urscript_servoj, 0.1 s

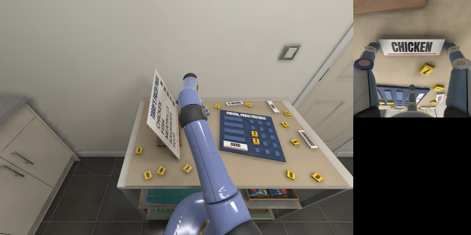R joints -23 65 -39 47 25 76 30, 682 42 37, -1 -19 -98, 84 -53 10, 142, tips 0 -82 147, 70 41 147, -70 41 147. Torso joints 504. Base. Camera 21 152 681, 70 1 -71, 1 -100 0
servoj([-0.3952, 1.1360, -0.6830, 0.8269, 0.4324, 1.3272, 0.5189])
rq_move(0)
set_thumb([0.000, -0.082, 0.147])
set_index([0.070, 0.041, 0.147])
set_middle([-0.070, 0.041, 0.147])
set_torso([0.504])
set_base([0.000, 0.000, 0.0000])

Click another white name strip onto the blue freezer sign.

servoj([-0.3965, 1.1403, -0.6802, 0.8352, 0.4337, 1.3138, 0.5187])
rq_move(17)
set_thumb([0.000, -0.075, 0.149])
set_index([0.061, 0.036, 0.150])
set_middle([-0.062, 0.036, 0.150])
